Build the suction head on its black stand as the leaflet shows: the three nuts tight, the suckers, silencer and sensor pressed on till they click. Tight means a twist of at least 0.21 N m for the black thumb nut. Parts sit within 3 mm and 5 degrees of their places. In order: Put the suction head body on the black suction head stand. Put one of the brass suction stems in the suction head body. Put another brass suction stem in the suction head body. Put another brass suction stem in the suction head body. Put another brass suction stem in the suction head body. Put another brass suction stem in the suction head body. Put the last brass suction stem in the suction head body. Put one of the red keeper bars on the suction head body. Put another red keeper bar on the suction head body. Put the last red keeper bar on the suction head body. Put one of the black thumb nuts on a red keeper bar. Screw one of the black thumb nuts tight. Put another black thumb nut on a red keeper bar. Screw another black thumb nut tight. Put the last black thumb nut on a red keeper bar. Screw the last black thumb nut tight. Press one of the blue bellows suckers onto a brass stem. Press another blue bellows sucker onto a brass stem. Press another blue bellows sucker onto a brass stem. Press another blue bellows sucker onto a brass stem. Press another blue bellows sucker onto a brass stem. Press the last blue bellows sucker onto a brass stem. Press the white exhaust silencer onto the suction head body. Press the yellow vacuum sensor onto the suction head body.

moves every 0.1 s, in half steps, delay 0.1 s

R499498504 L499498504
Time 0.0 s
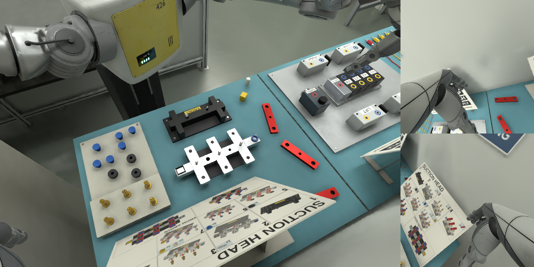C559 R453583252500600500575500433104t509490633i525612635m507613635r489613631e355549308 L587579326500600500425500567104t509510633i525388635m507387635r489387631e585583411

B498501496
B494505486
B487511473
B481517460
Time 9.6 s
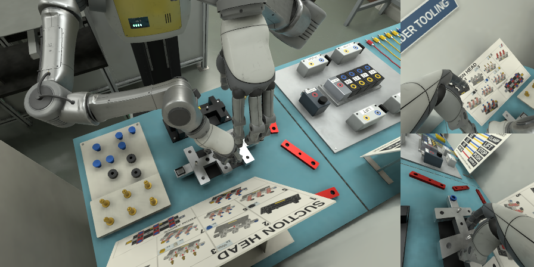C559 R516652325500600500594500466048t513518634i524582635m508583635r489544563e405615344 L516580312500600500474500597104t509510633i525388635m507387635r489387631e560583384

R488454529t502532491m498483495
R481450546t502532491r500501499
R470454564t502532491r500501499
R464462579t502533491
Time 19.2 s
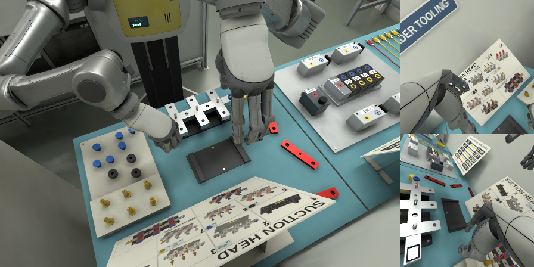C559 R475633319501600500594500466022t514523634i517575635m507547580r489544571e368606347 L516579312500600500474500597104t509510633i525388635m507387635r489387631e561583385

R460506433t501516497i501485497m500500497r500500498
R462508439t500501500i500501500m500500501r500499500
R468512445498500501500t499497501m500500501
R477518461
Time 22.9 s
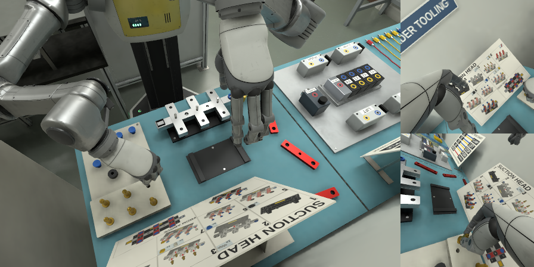C559 R473636310500600500594500466000t517540633i517563634m507549568r489547560e369607347 L516579312500600500474500597104t509510633i525388635m507387635r489387631e561583385

R572484576t500512496
R572488576t500512496e557500486
R569490579t500513496e557500488
R564488583t500513496e558502490
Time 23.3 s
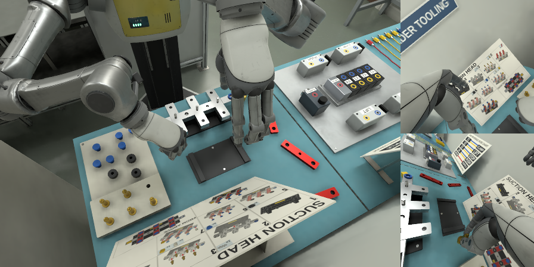C559 R487633323499600500594501466000t517540634i517563634m507549568r489547560e381606344 L516579312500600500474500597104t509510633i525388635m507387635r489387631e560583384

R557488589t500513496e556504493
R552490593t500513495e553502494
R547488594t500513495
R539488597t500513495
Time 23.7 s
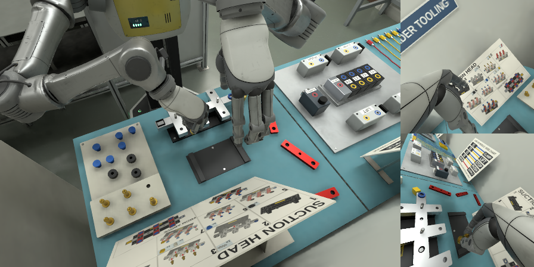C559 R501631345499600500594500466000t517540634i517563634m507549568r489547560e393606342 L516579312500600500474500597104t509510633i525388635m507387635r489387631e560583384

R533490599t500512496
R528490600t500512496
R526492601t500512496
R524494597t500513496
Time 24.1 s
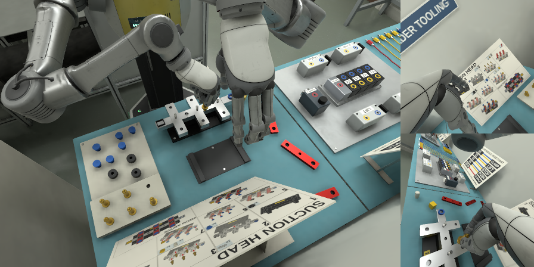C559 R507629363499600499594500466000t517540634i517563634m507549568r489547560e405606342 L516579312500600500474500597104t509510633i525388635m507387635r489387631e560583384

R520500584t500513496
R517508566t500513496
R508514539t500513495
R501514516t500513495
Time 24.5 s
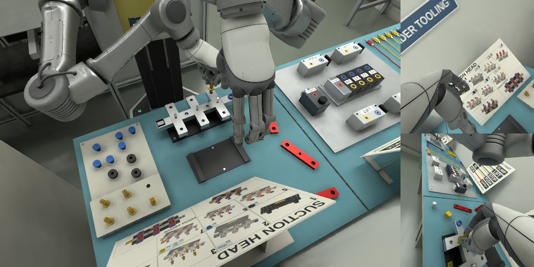C559 R511631380499600499594501466000t517540634i517563634m507549568r489547560e415607344 L516579312500600500474500597104t509510633i525388635m507387635r489387631e560583384

R499508504t500513495
R498502501t500512496
Rt500512496
Rt500512496
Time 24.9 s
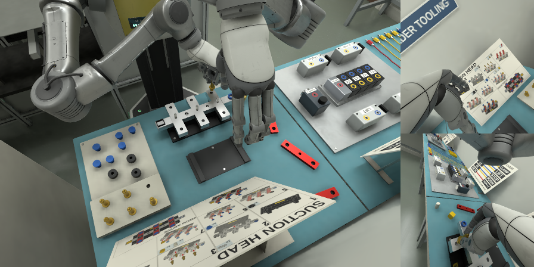C559 R511632380499600500594501466000t517540634i517563634m507549568r489547560e415608344 L516579312500600500474500597104t509510633i525388635m507387635r489387631e560583384

Rt500513496
Rt500513496
Rt500513496
Rt500513495
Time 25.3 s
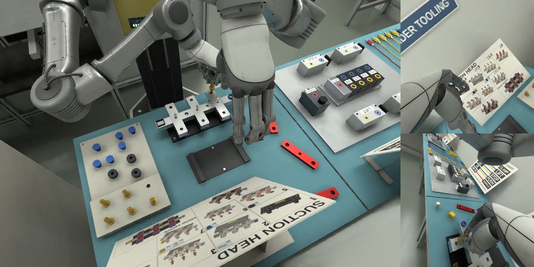C559 R511632380499600500594501466000t517540634i517563634m507549568r489547560e415608344 L516579312500600500474500597104t509510633i525388635m507387635r489387631e560583384

Rt500513495
R496498501t500513495
Rt500512496
Rt500512496
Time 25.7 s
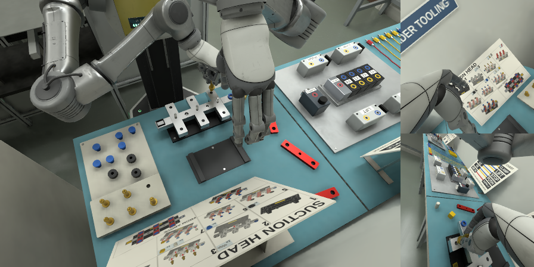C559 R511632380499600500594501466000t517540634i517563634m507549568r489547560e415608344 L516579312500600500474500597104t509510633i525388635m507387635r489387631e560583384

Rt499512496
Rt500512496
Rt499513496
Rt499513496
Rt499513495
Rt499513495
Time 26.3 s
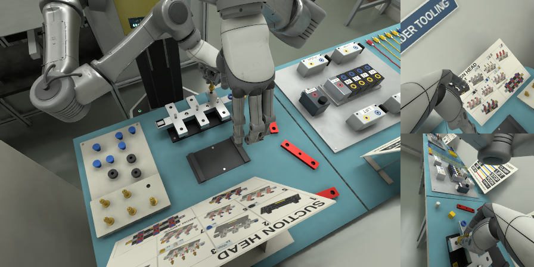C559 R511632380499600500594501466000t517540634i517563634m507549568r489547560e415608344 L516579312500600500474500597104t509510633i525388635m507387635r489387631e560583384

Rt499513495
Rt499512496
Rt499512496
R499502503501500497500t499512496
R495508504505500496500t499513496
R492510502505500496500t499513496
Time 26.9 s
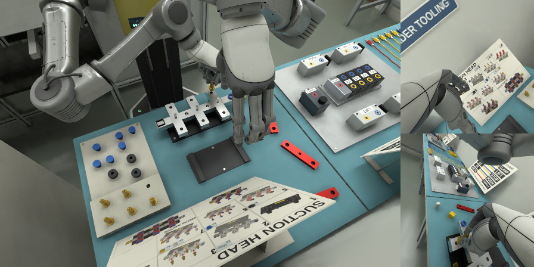C559 R511633380500600501594500466000t517540634i517563634m507549568r489547560e414610344 L516579312500600500474500597104t509510633i525388635m507387635r489387631e560583384

R496508501t499513495
R500506500t499513495
R503506501t499513495
R501508502t499512496
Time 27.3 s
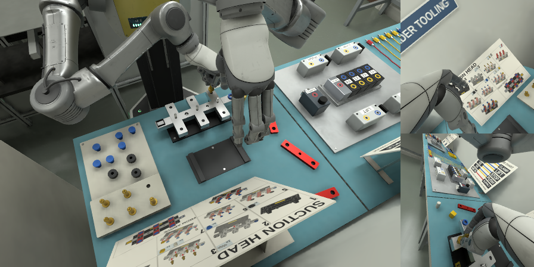C559 R511635380501600503594500466000t517540633i517563634m507549568r489547560e413612345 L516579312500600500474500597104t509510633i525388635m507387635r489387631e560583384

R499510503t499512496
R498512501t499512496
R498514501t499513496
R499510503t499513496
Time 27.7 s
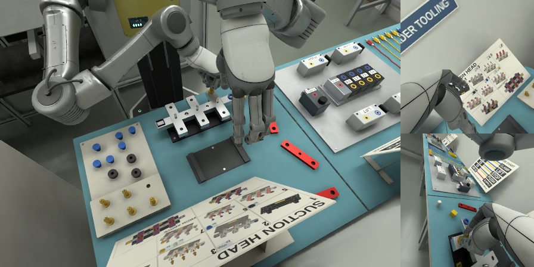C559 R511638380501600503594500466000t517540634i517563634m507549568r489547560e412614345 L516579312500600500474500597104t509510633i525388635m507387635r489387631e560583384

Rt499513495
Rt499513495
Rt499513495
R498500501t499512496
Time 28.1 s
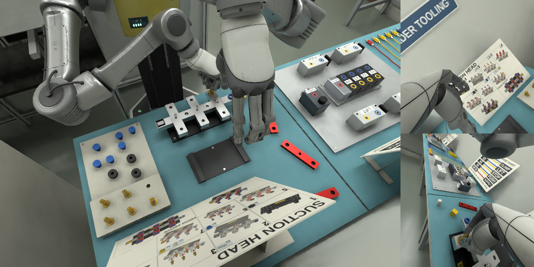C559 R511638380501600502594499466000t517540633i517563634m507549568r489547560e412615345 L516579312500600500474500597104t509510633i525388635m507387635r489387631e560583384

Rt499512496
Rt499512496
Rt499512496
Rt499512496
Rt499513496
Rt499513496
Rt499513496
Rt499509497i502490497
Rt500503499i501497499
Rt500499500i500501500
hold
Rt500499500i499501500
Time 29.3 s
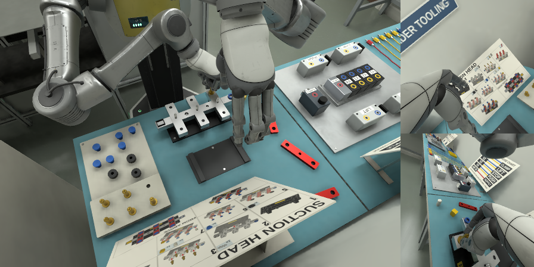C559 R511639380501600502594500466003t516538634i517565635m507549568r489547560e412615345 L516579312500600500474500597104t509510633i525388635m507387635r489387631e560583384

Rt500499500
R499496503t500497500i500503500
R499484503t499491500i500508500m500499503r500499503
R497470499t498490500i499510500m500499504r500499506
R491458484m500499508r500499506
R481456466t499496500m500500505r500499506
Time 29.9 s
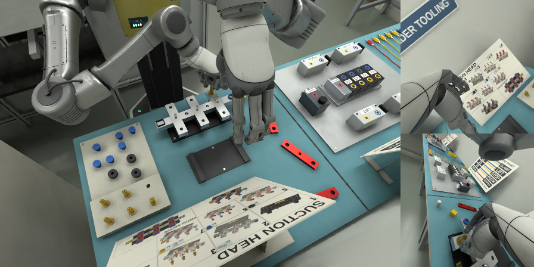C559 R510633378501600502594499466016t515528634i516574635m507548573r489546566e411611344 L516579312500600500474500597104t509510633i525388635m507387635r489387631e560583384

R471470440m500501504r500498505
R462488420m500500502
R456500409m500500502r500499502
R454502408498500501500m500500502
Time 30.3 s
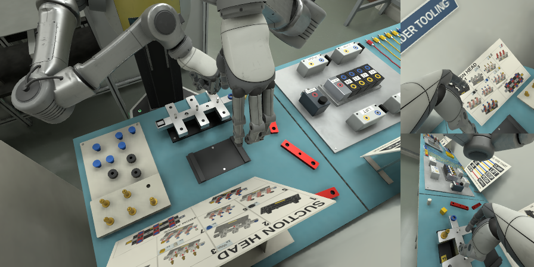C559 R504630365501600503594499466019t515527634i516576635m507548577r489544570e398608343 L516579312500600500474500597104t509510633i525388635m507387635r489387631e560583384

R456504409m500500502r500500501
R456504409
R457506411498500501500m499500502
R458506408
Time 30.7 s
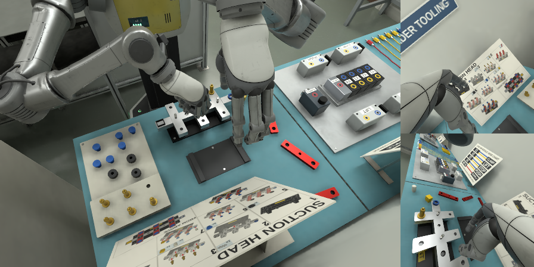C559 R495631345501600502594500466019t515527634i516576635m507547579r489543571e385608343 L516579312500600500474500597104t509510633i525388635m507387635r489387631e561583385

R458506408m500500501
R456504409
R457504411498500501500
R459504410
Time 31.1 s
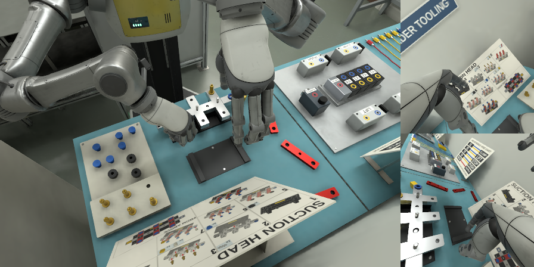C559 R485633324501600502594500467019t515527634i516576635m507547580r489544571e376607345 L516579312500600500474500597104t509510633i525388635m507387635r489387631e561583384

R458504408
R458506408498502501500
R459508410496502501500
R461510416
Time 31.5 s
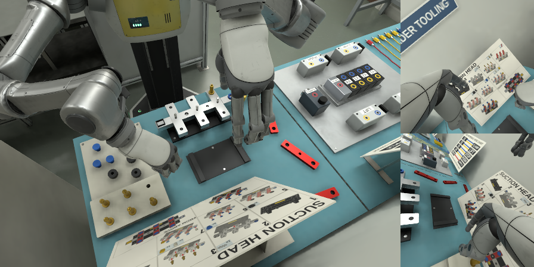C559 R475635302500600501594500466019t515527634i516576635m507547580r489544571e374605345 L516579312500600500474500597104t509510633i525388635m507387635r489387631e561583384

R468514431
R475520449498500501500
R485520473
R496516493
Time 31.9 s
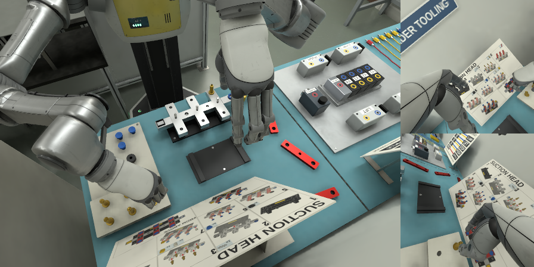C559 R470639290500600501594500466019t515527634i516576635m507547580r489544571e374606345 L516579312500600500474500597104t509510633i525388635m507387635r489387631e561583384

R501508502
hold
hold
hold
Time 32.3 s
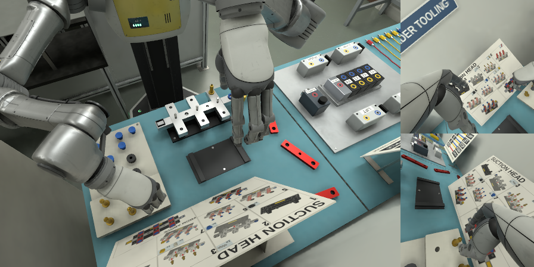C559 R470640290500600500594500466019t515527634i516576635m507547580r489544571e374607345 L516579312500600500474500597104t509510633i525388635m507387635r489387631e561583384

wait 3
R501496504
hold
R501496504
hold
hold
R503512501t500501500
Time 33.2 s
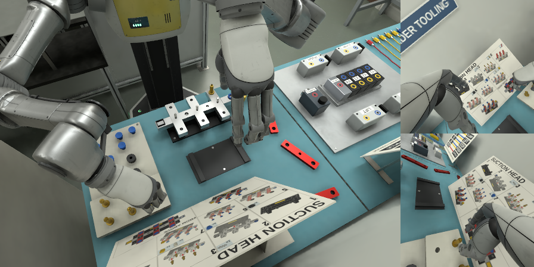C559 R470640290500600500594500466019t515527634i516576635m507547580r489544571e374607345 L516579312500600500474500597104t509510633i525388635m507387635r489387631e561583384

R503528503t501504500i500497500
R503536503t501508500i500493500
R501534504t502510501i501490501
R501522502t502509500i501490500
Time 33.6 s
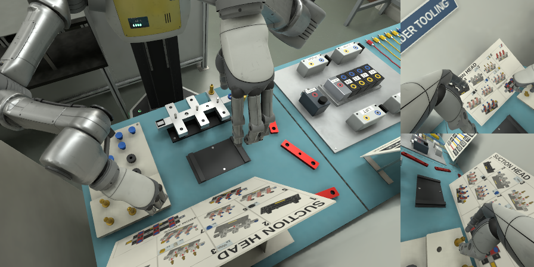C559 R470647290500600500594500466009t516534634i516570635m507547580r489544571e374610346 L516579312500600500474500597104t509510633i525388635m507387635r489387631e561583384

R501512502t500503500i500496500
Rt500503500i500496500
Rt500503499i500497499
Rt501509497i502491497m500500498r500500498
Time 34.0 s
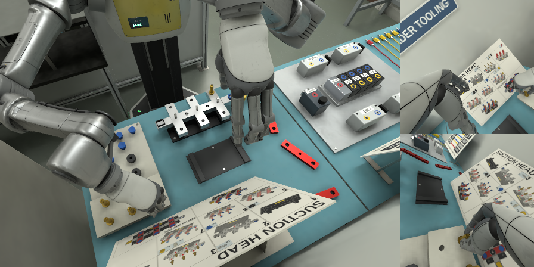C559 R471649290500600500594500466002t516538635i517564636m507547580r489544571e375611346 L516579312500600500474500597104t509510633i525388635m507387635r489387631e561583384

Rt501515495i502486495m500500496r500500497
Rt501515495i502486495r500500497
Rt501514495m500500497r500500497
R499496503t501514495m500500497r500500497
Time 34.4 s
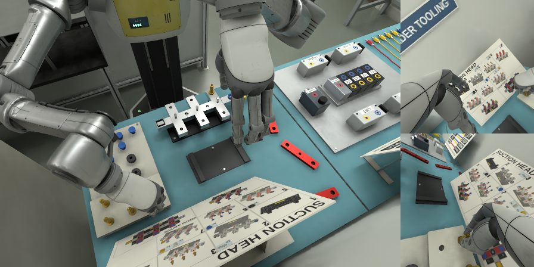C559 R471649290500600500594500466000t517540634i517562635m507548576r489544568e374611346 L516579312500600500474500597104t509510633i525388635m507387635r489387631e561583384

R499486503t501514495m500500497r500500497
R501474504t501514495m500500497r500500497e505480494
R505466509t501514495m500500497r500501497
R509462516t501514495m500500497r500501497
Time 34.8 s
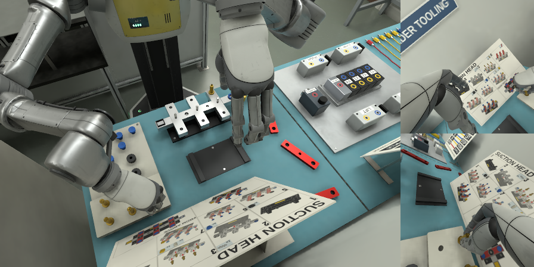C559 R471644290500600500594500466000t517540634i517562635m507548572r489544564e374608346 L516579312500600500474500597104t509510633i525388635m507387635r489387631e561583384

R527464538t501514495m500500497r500501497
R542470560t501514495m500500497r500501498
R553476575t501514495m500501497
R560480584t501514495r500502499
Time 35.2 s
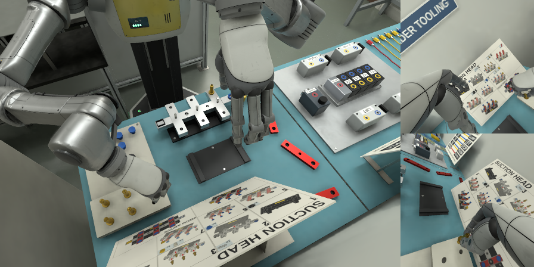C559 R477639299500600500594500466000t517540634i517562635m507548569r489545561e376607345 L516579312500600500474500597104t509510633i525388635m507387635r489387631e560583384

R563482587t501514495
R561484586t501514495
R561484586t501514495
R561482588t501514495
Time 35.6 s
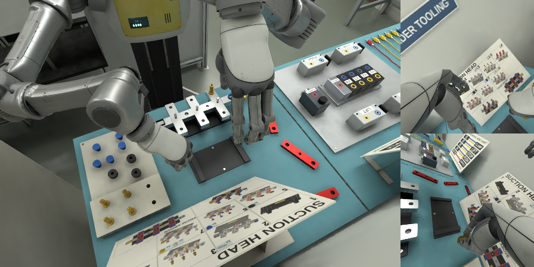C559 R490635317500600500594500466000t517540634i517562635m507549567r489547560e384607343 L516579312500600500474500597104t509510633i525388635m507387635r489387631e560583384

R561482588t501514495
R561484586t501514495
R561484586t501514495
R561484586t501514495
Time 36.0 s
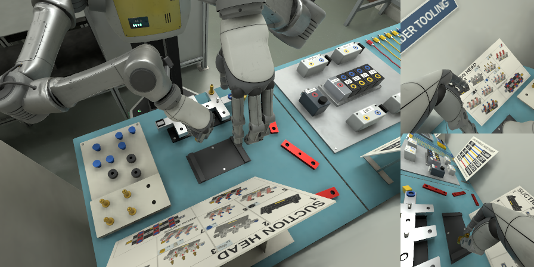C559 R504632335500600500594500466000t517540634i517562635m507549567r489547560e397607342 L516579312500600500474500597104t509510633i525388635m507387635r489387631e560583384

R561486586t501514495
R558488584t501514495
R550496572t501514495
R539504557t501514495
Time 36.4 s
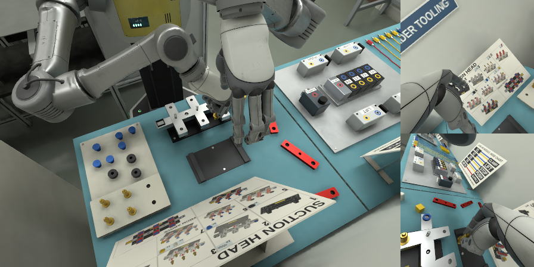C559 R518630355500600500594500466000t517540634i517562635m507549567r489547560e412606343 L516579312500600500474500597104t509510633i525388635m507387635r489387631e560583384

R521512533t501514495
R507514515t501513495
Rt501513495
Rt501514495
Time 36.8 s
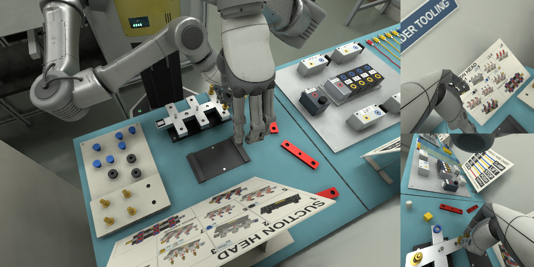C559 R521632359500600500594500466000t517540634i517562635m507549567r489547560e415608344 L516579312500600500474500597104t509510633i525388635m507387635r489387631e560583384

Rt501514495
Rt501514496
Rt501514496
Rt501514495
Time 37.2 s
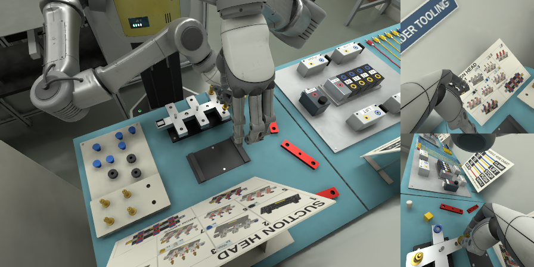C559 R521632359500600500594500466000t517540634i517562635m507549567r489547560e415608344 L516579312500600500474500597104t509510633i525388635m507387635r489387631e560583384

Rt501514495
Rt501514495
R496500501t501513495
Rt501513495
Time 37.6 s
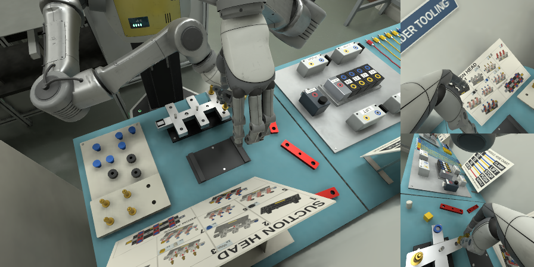C559 R521632359500600500594500466000t517540634i517562635m507549567r489547560e415608344 L516579312500600500474500597104t509510633i525388635m507387635r489387631e560583384

Rt501514495
Rt501514495
Rt501514495
Rt501514495
Rt501514495
Rt501514495
Rt501514495
Rt501514495
Rt501514495
Rt501514496
Rt501514496
R496498501499500498500t501514495
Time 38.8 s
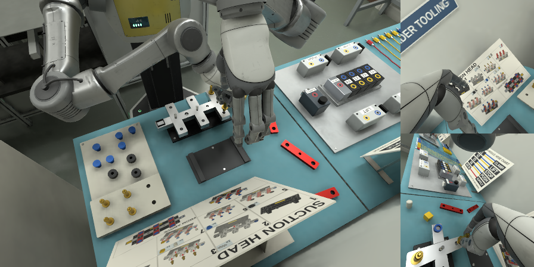C559 R521633359500600500594500466000t517540634i517562635m507549567r489547560e415608344 L516579312500600500474500597104t509510633i525388635m507387635r489387631e560583384

R494502502498500494500t501514495
R493504504498500492500t501514495
R494506506499500492500t501513495
R495506506t501513495
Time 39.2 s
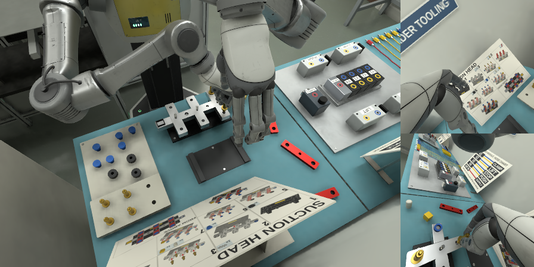C559 R520633359504600499594496466000t517540634i517562635m507549567r489547560e412611344 L516579312500600500474500597104t509510633i525388635m507387635r489387631e560583384

R499508503499500498500t501514495
R502506499t500514495
R501506497t500514495
R500508500t500514495
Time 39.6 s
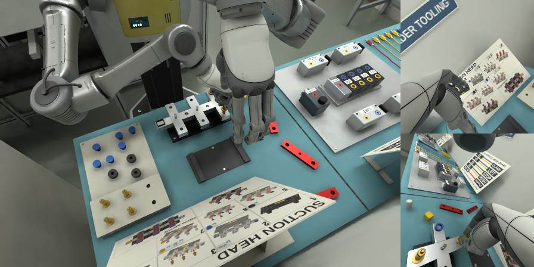C559 R520635359505600499594494466000t517540634i517562635m507549567r489547560e412613345 L516579312500600500474500597104t509510633i525388635m507387635r489387631e560583384

R499510503t500514495
R497512503t500514495
R497512503t500514495
R499510503t500514495
